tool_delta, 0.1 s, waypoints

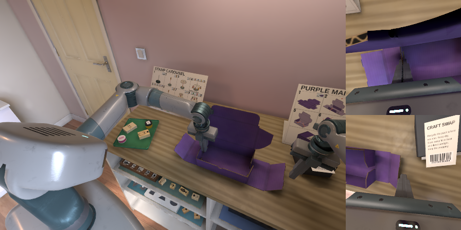R 406 681 422, -15 98 9, 85 17 -49, 0. L 85 724 623, 8 99 13, 87 0 -50, 2. Base. Camera 755, -6 62 78, 99 10 0

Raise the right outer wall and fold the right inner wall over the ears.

R504501525499500500501 L497499516500499501498 B500500500
